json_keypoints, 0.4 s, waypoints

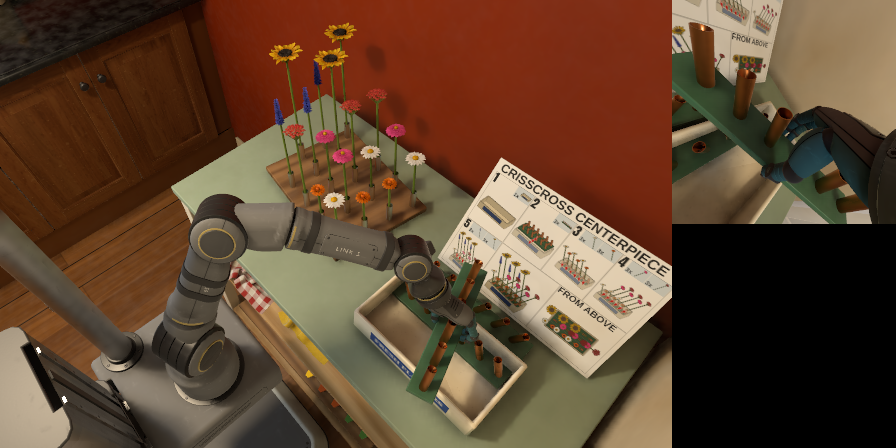R 456 -297 168, 0 2 -100, 32 -95 -2, 46, tips 13 11 105, 18 69 105, 4 70 105. Base. Camera 55 -422 1017, 38 44 -81, 75 -67 -1
{"arm": {"points": [456.9, -299.0, 288.0, 445.9, -265.8, 168.5, 467.0, -328.3, 167.4], "thumb": [12.7, 10.7, 104.6], "index": [18.3, 69.0, 105.3], "middle": [3.6, 69.6, 105.3]}, "base": [0.0, 0.0, 0.000]}

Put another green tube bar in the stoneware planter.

{"arm": {"points": [462.0, -337.3, 273.8, 444.8, -317.0, 154.1, 480.6, -353.5, 153.6], "thumb": [14.9, 41.6, 96.6], "index": [17.5, 48.2, 101.3], "middle": [4.1, 58.0, 103.0]}}
